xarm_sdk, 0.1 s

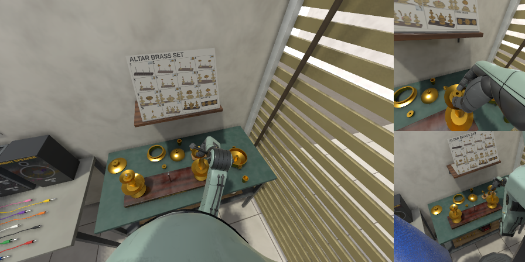R 525 -124 296, 31 40 -87, 79 -61 0, 9, tips 19 37 148, 21 76 150, 8 54 76, -13 52 68. Base. Head -12 46. Camera 108 -18 902, 67 -15 -72, -21 -98 0
arm.set_servo_cartesian([525.1, -123.5, 295.6, -179.9, -30.0, 52.0])
arm.set_gripper_position(65)
arm.move_thumb(19.3, 37.1, 148.5)
arm.move_index(20.7, 76.0, 149.7)
arm.move_middle(7.8, 53.9, 76.0)
arm.move_ring(-13.4, 51.5, 67.5)
base.move(0.0, 0.0, 0.0)
head.move(-12.3, 46.4)

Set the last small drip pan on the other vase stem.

arm.set_servo_cartesian([519.6, -138.7, 284.5, -179.9, -30.0, 53.0])
arm.set_gripper_position(0)
arm.move_thumb(21.5, 53.1, 143.9)
arm.move_index(22.8, 61.3, 145.0)
arm.move_middle(7.8, 54.0, 75.9)
arm.move_ring(-13.3, 50.7, 68.1)
